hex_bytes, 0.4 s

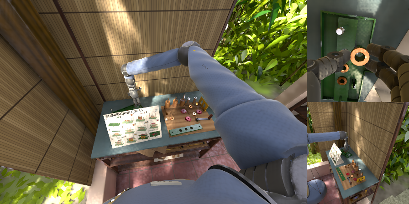R -174 726 684, 4 100 0, 55 -2 -84, 25, tips 0 -23 176, 15 24 178, -15 23 178. Base. Head -13 46. Camera 872, 0 72 69, 100 0 0

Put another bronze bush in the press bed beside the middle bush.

692687AA4800800800EF1800800800800800800800800800800800800800800
